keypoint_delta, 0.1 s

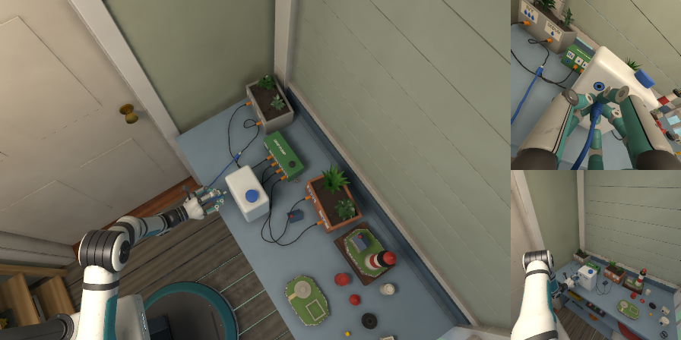R -191 1307 340, 83 24 50, 42 30 -85, 10, tips 0 -13 145, 15 -5 143, 5 14 146, -8 10 143, -10 -5 144. Base. Camera 1474, -4 95 32, 100 4 0

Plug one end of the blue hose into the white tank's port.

R501500502505503492496497510t501516490i482505488m491475483r512488489l517509487 B500500500
